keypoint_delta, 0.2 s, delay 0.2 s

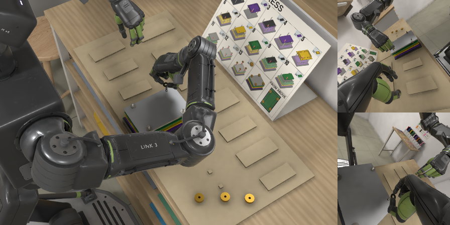R -15 1091 885, 0 100 1, -88 -1 47, 4, tips 18 32 107, 18 60 108, 7 43 71, -10 41 63, -21 39 57. L -135 1063 1061, 0 100 0, -72 1 70, 30, tips 15 -25 125, 24 -69 126, 6 -70 126, -10 -40 66, -21 -39 60. Base. Camera 1191, 0 81 58, 100 0 0

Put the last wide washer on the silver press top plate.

R500500498497500503505500499t499501499i500498499m500500500r500500500l500500500 L500500500503500497497500503t500499499i500500500m500500500l500500500 B500500500
